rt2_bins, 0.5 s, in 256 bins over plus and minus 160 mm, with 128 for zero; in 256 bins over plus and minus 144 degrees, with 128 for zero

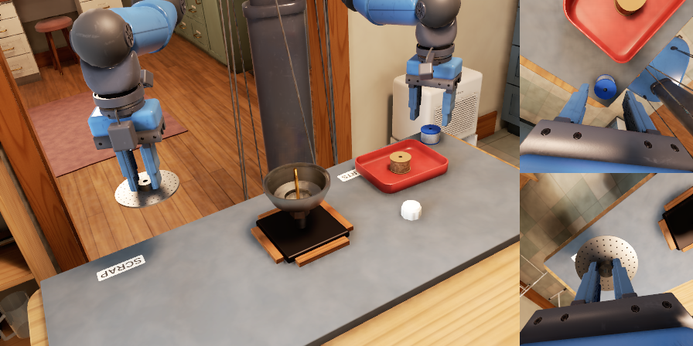R 632 -250 175, 0 0 -100, 0 100 0, 23. L 360 286 79, 0 0 -100, -63 -78 0, 57. Base. Camera 1269 -39 561, -85 -4 -53, 3 99 -13

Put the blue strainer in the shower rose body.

0 128 128 128 128 128 128 208 127 130 117 128 128 128 102 128 128 128
